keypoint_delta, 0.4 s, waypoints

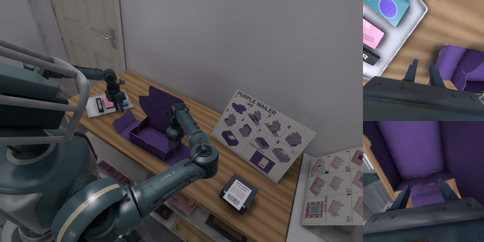R 46 740 636, 0 100 1, 54 -1 84, 70. L -281 750 864, 15 98 -9, 83 -17 -53, 30. Base. Camera 821, 7 68 73, 99 -10 0

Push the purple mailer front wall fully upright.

R500510498497499496502499503 L503514491501500502500500501 B500500500
